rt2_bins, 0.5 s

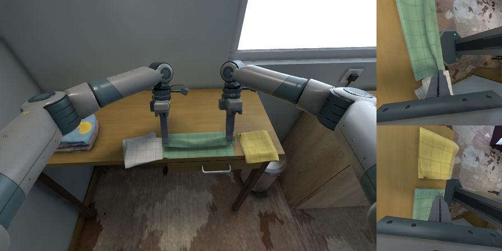R 577 -192 895, -46 -1 -89, -89 1 46, 2. L 577 64 897, -46 0 -89, -89 0 46, 2. Base. Head -3 49. Camera 136 -5 1488, 65 -3 -76, -5 -100 0

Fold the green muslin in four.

0 126 127 126 129 131 128 255 125 128 126 129 131 128 244 128 128 128 128 128
